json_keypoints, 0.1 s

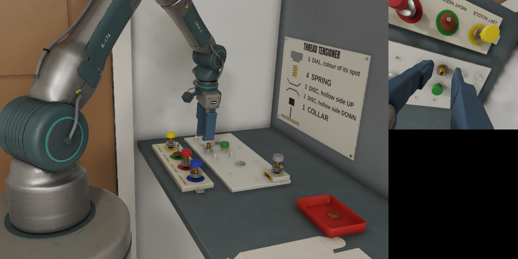R 620 -118 76, 10 9 -99, 75 64 14, 39. Base. Camera -550 -507 517, 89 32 -33, 34 -94 2
{"arm": {"points": [607.8, -128.6, 195.3, 598.0, -136.9, 72.4, 642.1, -99.1, 80.4]}, "base": [0.0, 0.0, 0.000]}

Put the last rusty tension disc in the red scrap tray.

{"arm": {"points": [577.8, -100.9, 203.3, 567.1, -109.8, 80.5, 611.3, -71.9, 87.9]}, "base": [0.2, 0.0, 0.000]}
